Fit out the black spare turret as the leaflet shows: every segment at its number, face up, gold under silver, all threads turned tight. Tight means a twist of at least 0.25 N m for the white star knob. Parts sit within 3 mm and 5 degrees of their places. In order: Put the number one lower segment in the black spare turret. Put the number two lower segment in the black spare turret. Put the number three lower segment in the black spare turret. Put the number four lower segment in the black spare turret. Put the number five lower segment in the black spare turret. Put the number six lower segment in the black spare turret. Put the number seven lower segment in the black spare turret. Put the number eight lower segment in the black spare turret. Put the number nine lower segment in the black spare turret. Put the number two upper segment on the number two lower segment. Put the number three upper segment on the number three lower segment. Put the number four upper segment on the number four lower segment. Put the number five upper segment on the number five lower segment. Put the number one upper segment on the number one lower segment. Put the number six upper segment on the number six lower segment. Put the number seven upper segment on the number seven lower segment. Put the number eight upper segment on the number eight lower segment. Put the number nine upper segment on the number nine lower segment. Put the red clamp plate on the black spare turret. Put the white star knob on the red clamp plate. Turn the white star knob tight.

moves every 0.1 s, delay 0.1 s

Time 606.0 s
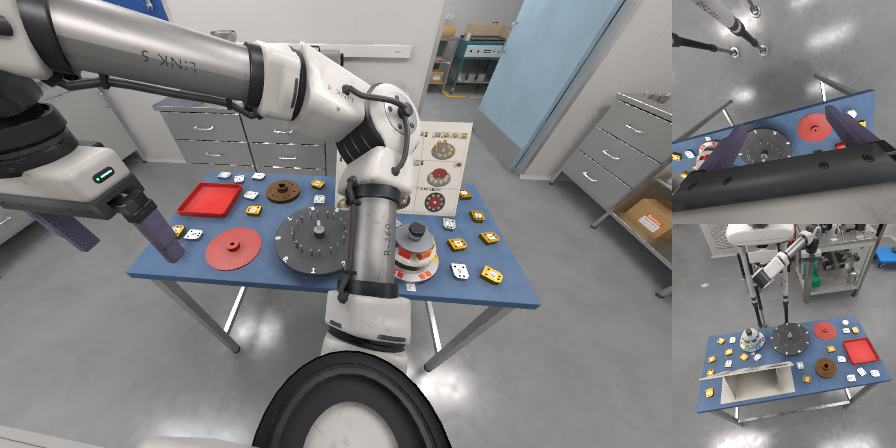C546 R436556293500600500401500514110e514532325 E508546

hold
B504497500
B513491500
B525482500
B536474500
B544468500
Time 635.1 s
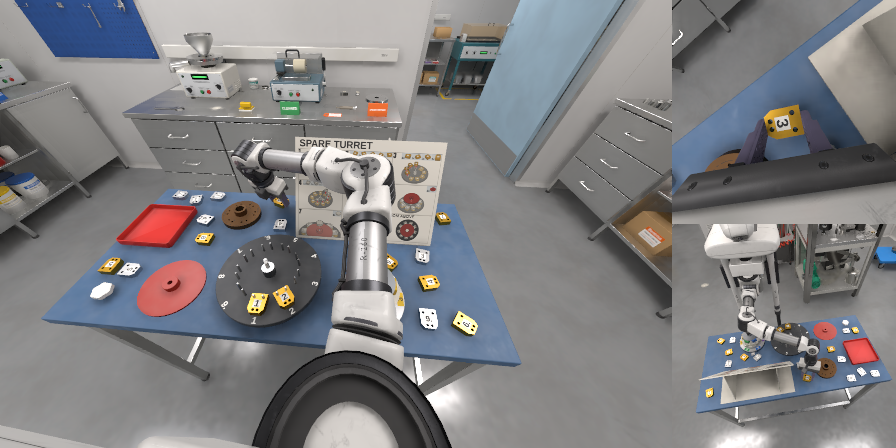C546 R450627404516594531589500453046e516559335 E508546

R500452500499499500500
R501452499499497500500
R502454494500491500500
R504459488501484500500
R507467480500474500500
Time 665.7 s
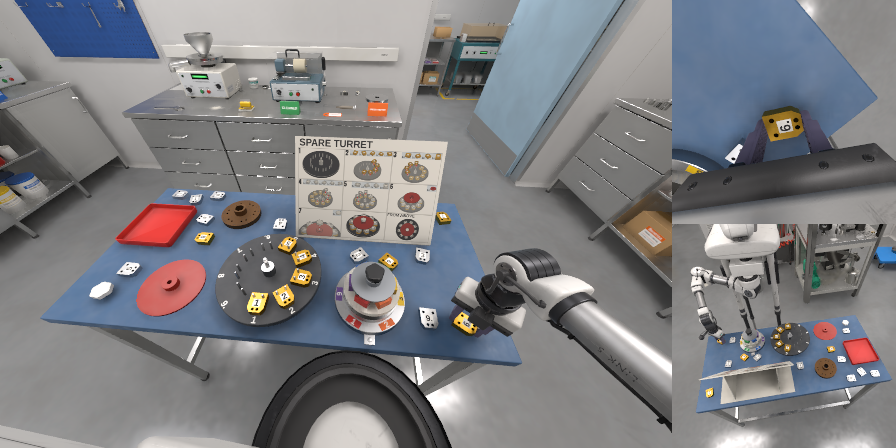C546 R576636301500600500576500435046e584558212 E508546

R499491501500499500500
R495483502500497500500
R489474505500493500500
R477464509500486500500e500486510
R465458514499480500500e503484518
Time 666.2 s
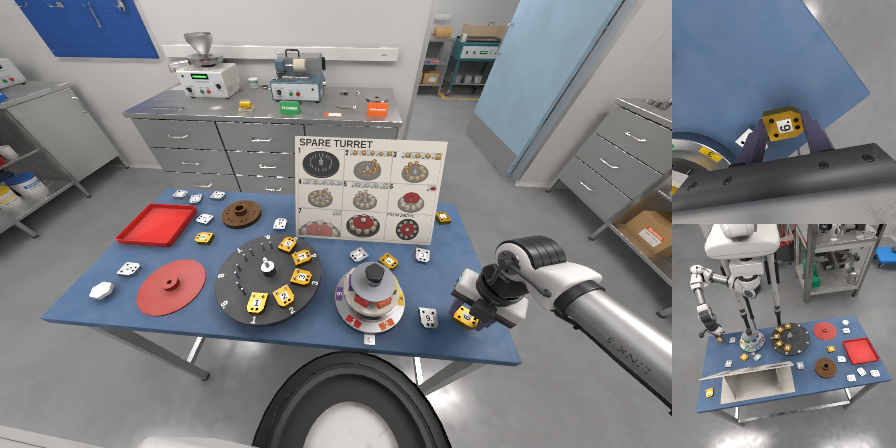C546 R571625303500600500583500444046e583553214 E508546

R454455520500473500500
R445454524500468500500
R440455525500465500500
R438459525500464500500e511498560
R439466525500464501500e510506568
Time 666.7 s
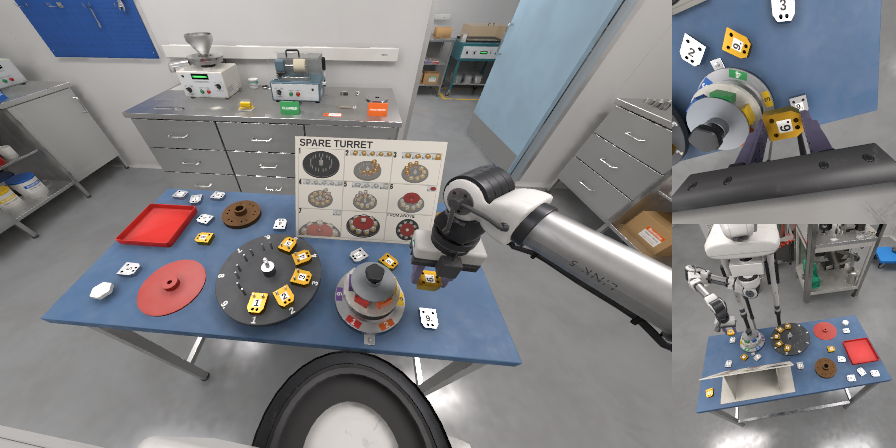C546 R542601315501600500600499498046e587545236 E508546

R440475526499464501500
R439484526499464501500
R438491526500465501500
R439496525501465501500
R439499525501464501500
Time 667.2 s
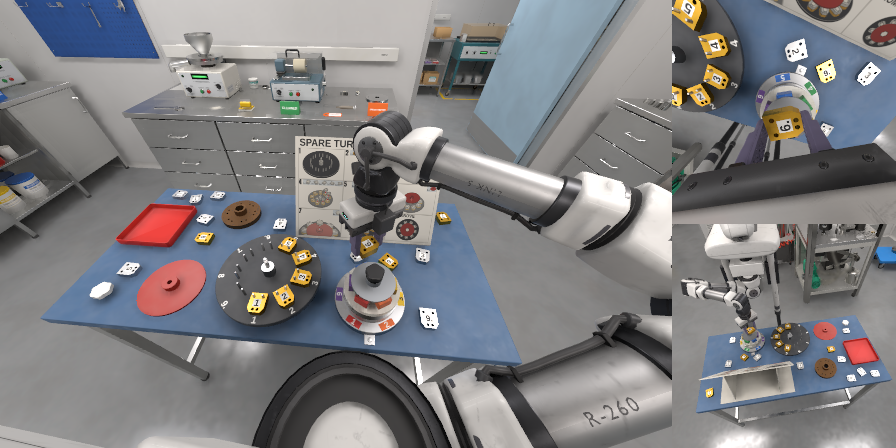C546 R510593328500600499580500559046e582543274 E508546

R439500526501464501500
R439502526500465500500
R439508526500465500500
R439516526501465501500
R440527526501465501500
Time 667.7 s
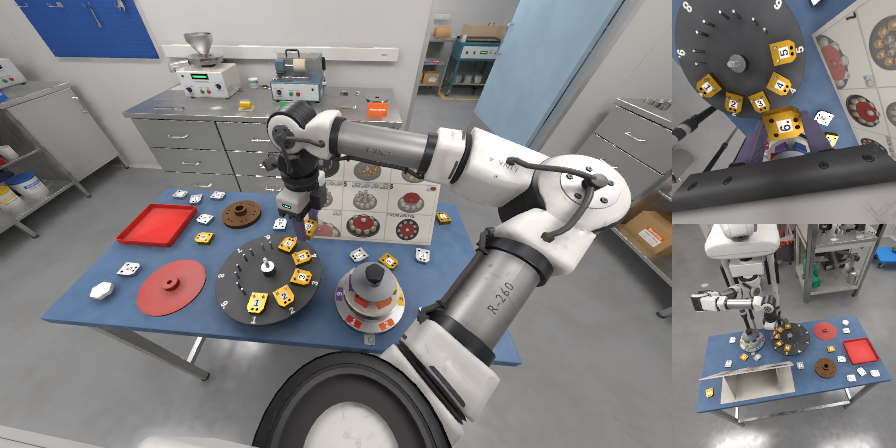C546 R477597341501600499528500596046e562545309 E508546

R441536526500465501500
R448539523500469501500
R457536518501475501500
R471526513501483501500
R483516508501490501500
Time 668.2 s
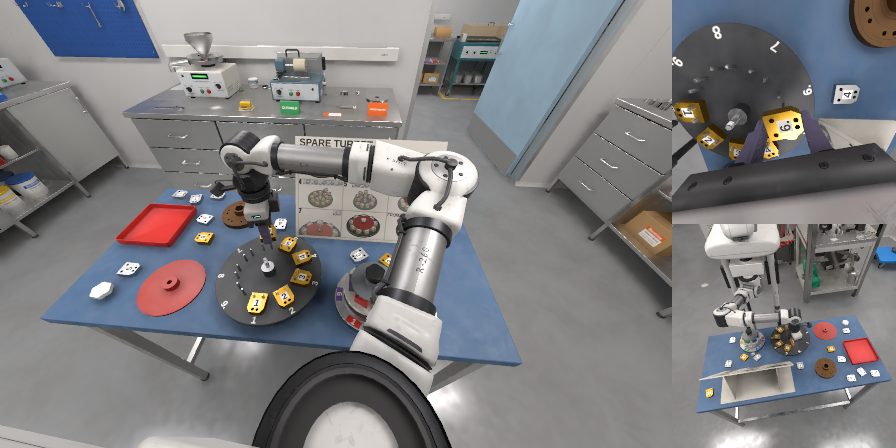C546 R452614351501600499477501597046e540556327 E508546

R493507505501495500500
hold
R500500500500500500500
R500500500
hold
hold
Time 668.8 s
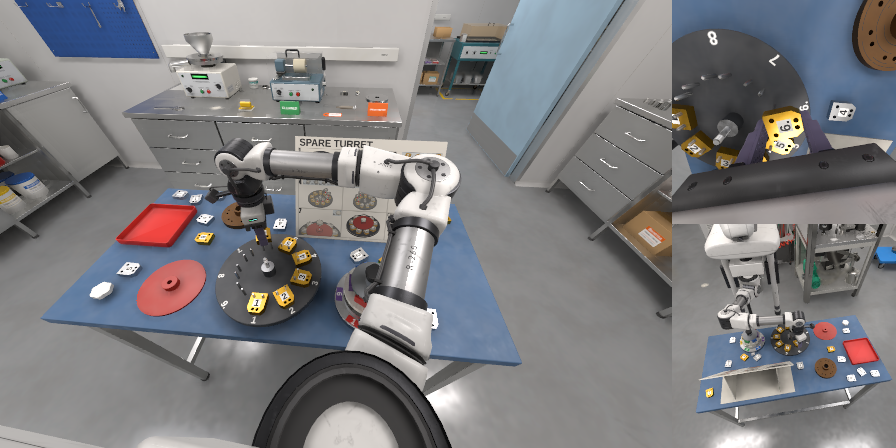C546 R450616352500600500473500596046e538557329 E508546

hold
R501499501
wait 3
R500501499
R500503499500501500500
R501505499
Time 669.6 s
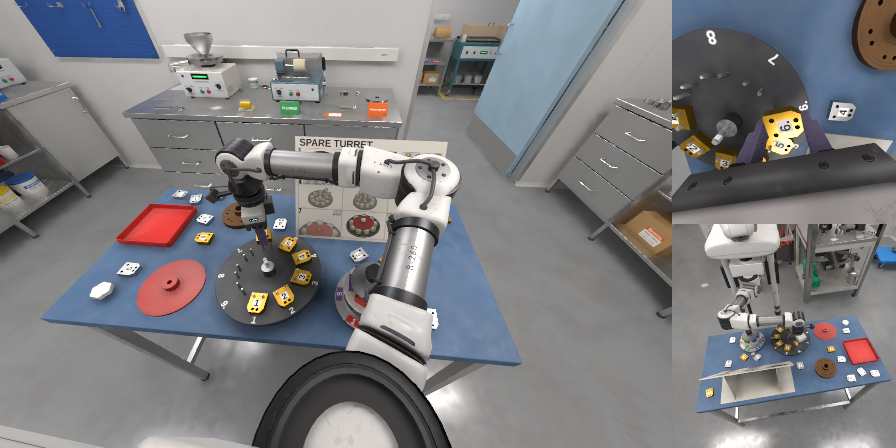C546 R451617352500600500473500596046e538557329 E508546

R501505499
R500505499
R500505500
R500505500
R500505500
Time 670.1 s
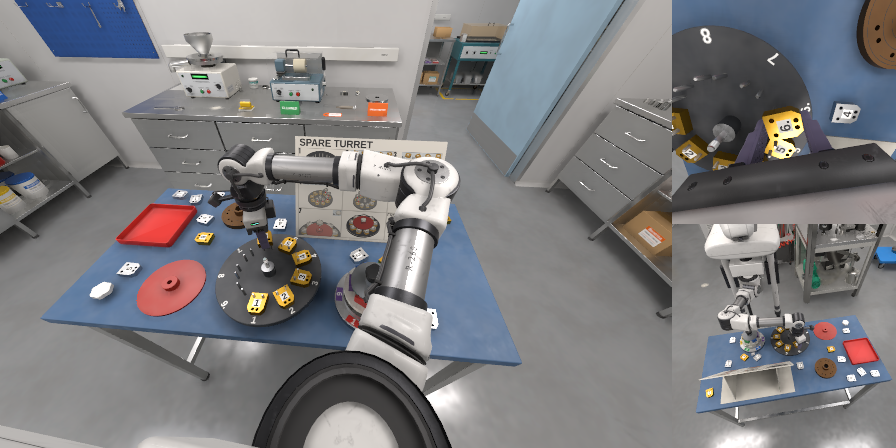C546 R451620352500600500474500597046e539559329 E508546

R500505500
R500506500
R500506499
R500505499
R500505500
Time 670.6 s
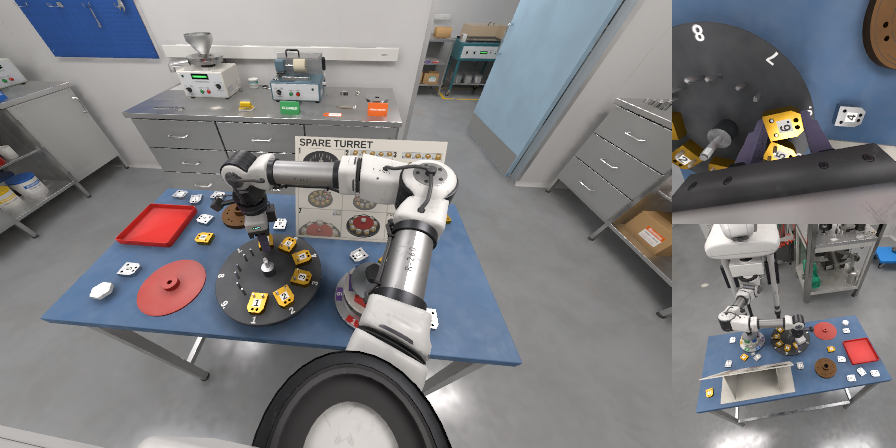C546 R451623352500600500474500597046e539561329 E508546

R500505500
R500505500
R500505500
R500505500
R500503500
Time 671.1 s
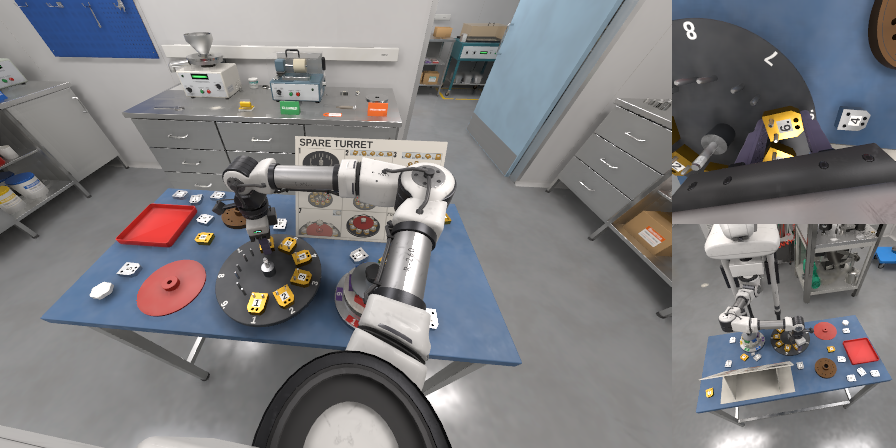C546 R451626352500600500474500597046e539562330 E508546

hold
R500500500
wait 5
R500500500500500500512
hold
hold
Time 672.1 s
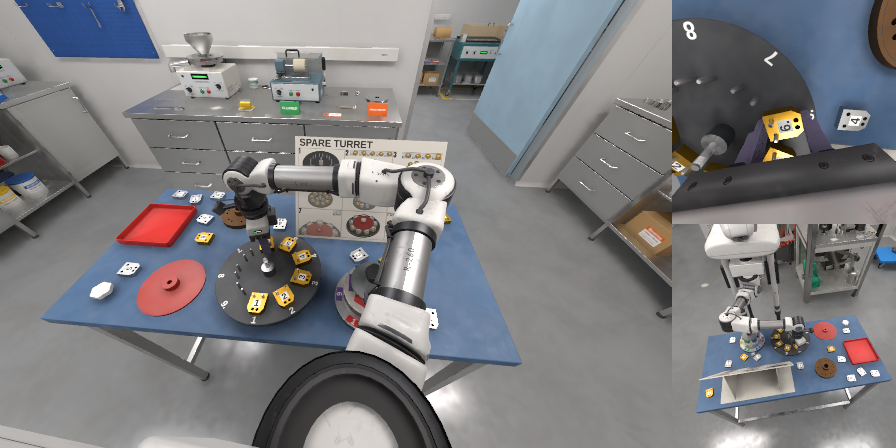C546 R451626352500600500474500597047e539562329 E508546

hold
hold
R501496500500501500500
R502489500500502500500
R508475502500508499500
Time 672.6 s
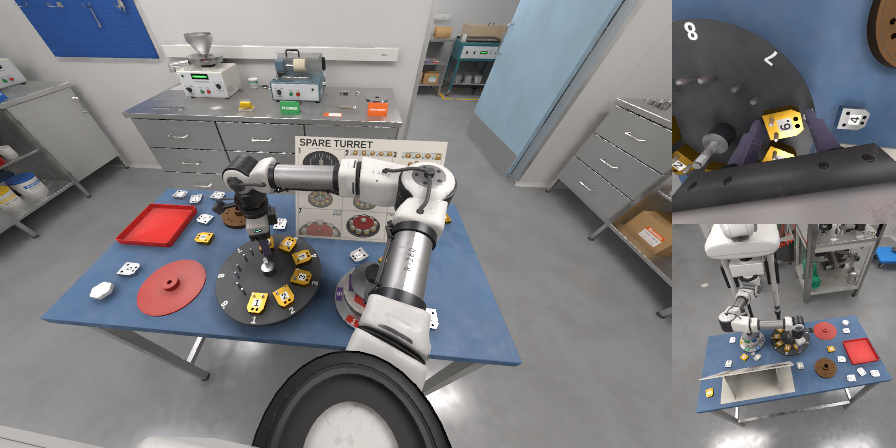C546 R451624352500600500476500597058e539561329 E508546

R516461503500517498500
R527451503500528498500
R538447501500537497500
R546447498499544496500
R550449494498547496500e528467467
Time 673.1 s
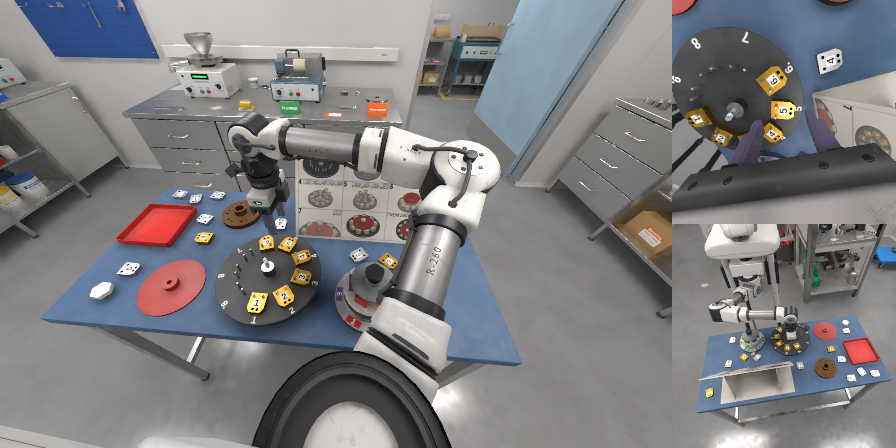C546 R467599353504600499530500595058e549545319 E508546

R551459490498547497500e531484469
R551473487498546497500e532491468
R551486484497545497500e532490463
R550494483496544497500e531492461
R549499482496542498500e533507464
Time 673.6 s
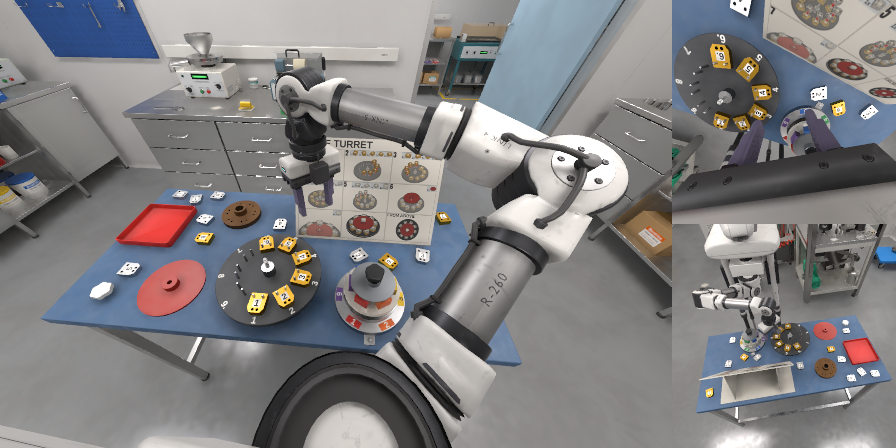C546 R494586346504599490591500541058e566538300 E508546

R548500482497539499500e532509462
R548501482497537499500
R548500481497536499500
R548500483497534500500
R548500485497533501500
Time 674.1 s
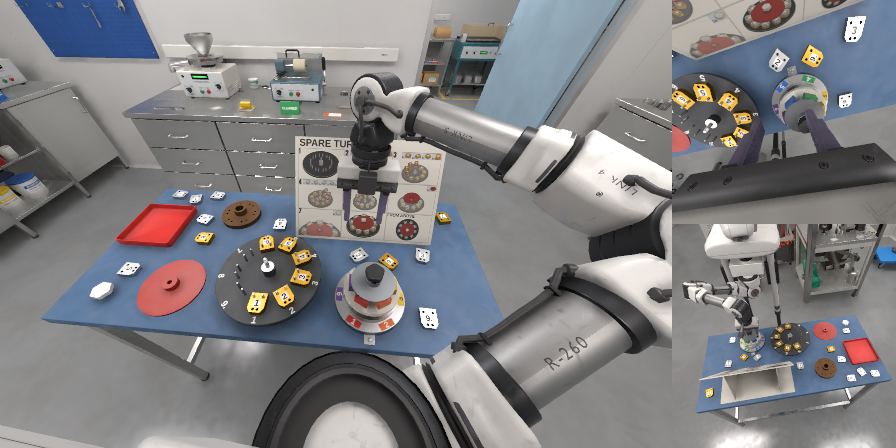C546 R520586337496599485597500474058e580539276 E508546

R548500487497531501500
R549500489498529501500
R550499493498527501500
R551499497498525501500
R550500503498524500500
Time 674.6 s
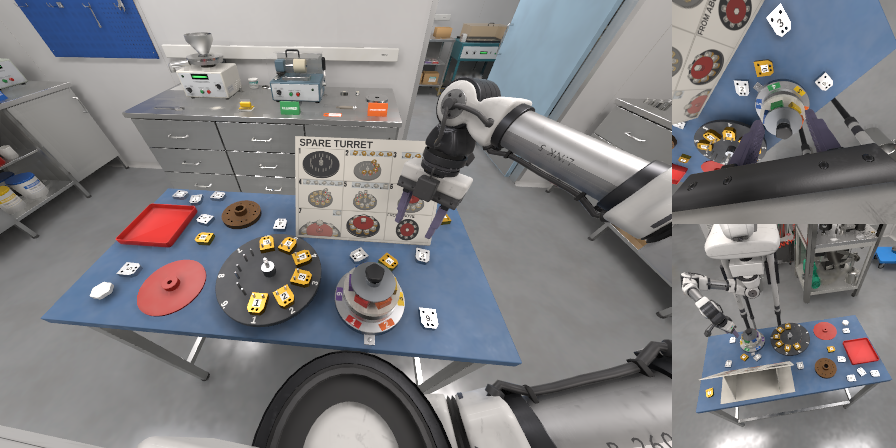C546 R546585332485598486570500429058e585540255 E508546

R549501509499522500500
R548500517499520501500
R545500524499519501500
R541500531500517500500
R536500537500515500500
